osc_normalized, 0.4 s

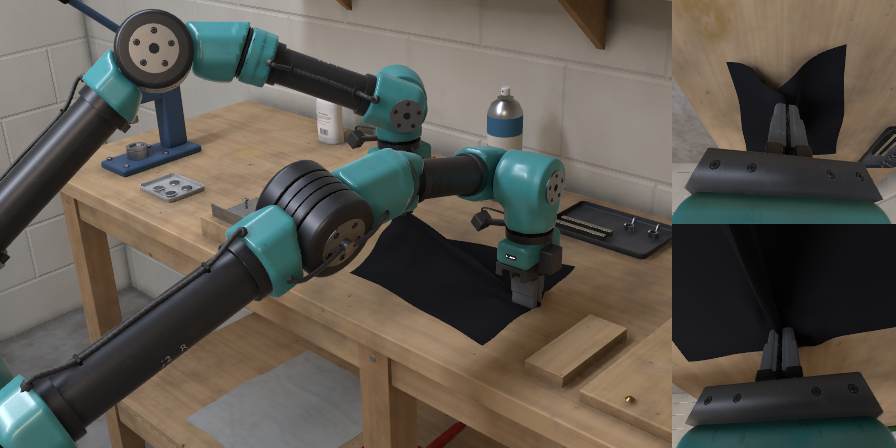R 827 -67 913, 0 0 -100, 94 35 0, 3. L 741 164 1002, 0 -1 -100, 99 11 -1, 2. Camera 66 -1029 1609, 38 82 -42, 89 -45 -6

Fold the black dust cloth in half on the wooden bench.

[-0.054, -0.028, 0.182, -0.004, -0.002, -0.077, 0.90, 0.002, 0.016, 0.051, 0.000, 0.000, 0.000, 1.00]
